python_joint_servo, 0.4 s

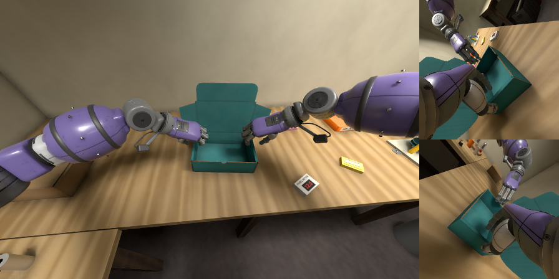R joints 132 56 -126 101 -47 33 100, 514 -168 97, 29 5 -96, 0 100 5, 35, tips 15 22 124, 21 72 125, 4 72 125, -13 73 122. L joints 86 47 -69 107 79 -49 -47, 520 60 88, 42 -7 -90, 4 100 -6, 36, tips 15 -21 124, 21 -72 125, 4 -72 125, -13 -73 122. Torso joints 440. Base. Head 0 46. Camera 163 0 475, 69 0 -72, 0 -100 0
right.servo_j([2.298, 0.972, -2.201, 1.767, -0.824, 0.577, 1.751])
right.gripper.move(0.035)
right.move_thumb(0.015, 0.022, 0.124)
right.move_index(0.021, 0.072, 0.125)
right.move_middle(0.004, 0.072, 0.125)
right.move_ring(-0.013, 0.073, 0.122)
left.servo_j([1.498, 0.815, -1.203, 1.873, 1.379, -0.848, -0.815])
left.gripper.move(0.036)
left.move_thumb(0.015, -0.021, 0.124)
left.move_index(0.021, -0.072, 0.125)
left.move_middle(0.004, -0.072, 0.125)
left.move_ring(-0.013, -0.073, 0.122)
torso.move(0.440)
base.move(0.000, 0.000, 0.000)
head.move(-0.001, 0.804)

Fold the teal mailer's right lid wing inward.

right.servo_j([2.291, 0.867, -2.156, 1.569, -0.653, 0.885, 1.807])
left.servo_j([1.598, 0.716, -1.177, 1.679, 1.662, -1.108, -0.820])
head.move(0.000, 0.804)
